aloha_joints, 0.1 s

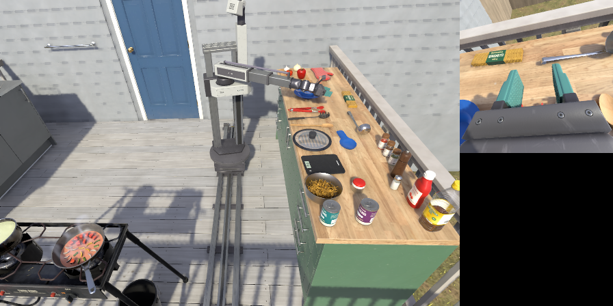R joints -49 151 151 58 -35 117, 538 700 1094, 16 94 -31, 99 -17 0, 48. Torso joints 679. Base. Camera 2139 -174 1962, -77 6 -63, 13 99 -6
[-0.857, 0.151, 0.151, 1.010, -0.619, 2.045, 0.51, 0.679, 0.000, 0.000, 0.000]

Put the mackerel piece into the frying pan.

[-0.859, 0.151, 0.151, 1.005, -0.618, 2.048, 0.51, 0.679, -0.056, 0.010, 0.002]
